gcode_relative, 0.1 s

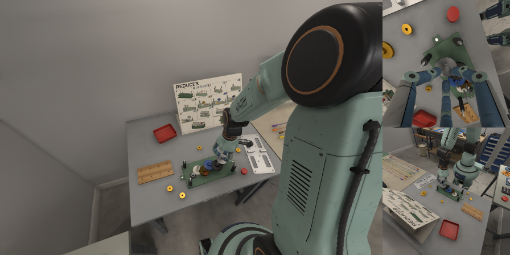R 374 -15 101, 0 0 -100, -61 79 0, 24, tips 0 -20 146, 17 10 146, -17 10 146. Base. Camera 45 197 715, 65 -11 -76, -17 -99 0

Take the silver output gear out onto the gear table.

G91 G1 X0.0 Y-0.2 Z-6.9 A0.0 B0.0 C0.0 S14.6
